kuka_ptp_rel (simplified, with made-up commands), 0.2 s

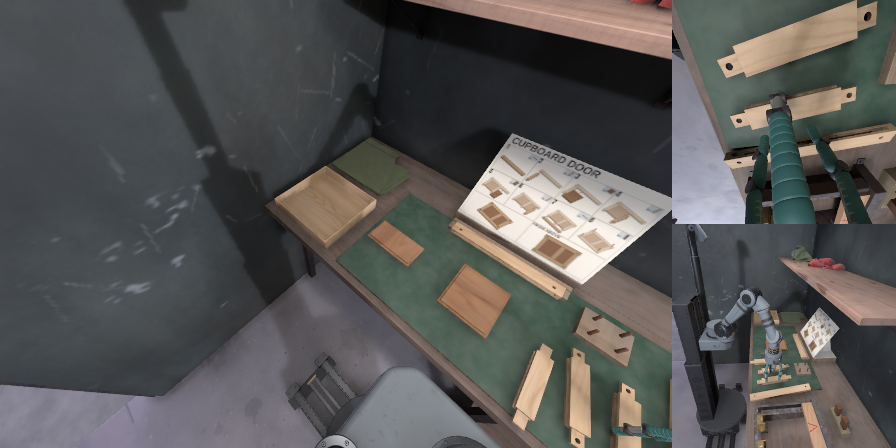R joints 60 -30 32 121 -7 32 -166, 416 -288 881, 0 1 -100, 78 63 0, 78. Torso joints 765. Base. Camera -7 221 1590, 43 43 -80, 71 -71 0

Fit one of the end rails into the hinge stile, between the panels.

PTP_REL {A1 -0.19, A2 0.05, A3 0.35, A4 -0.34, A5 -0.04, A6 0.01, A7 0.18}
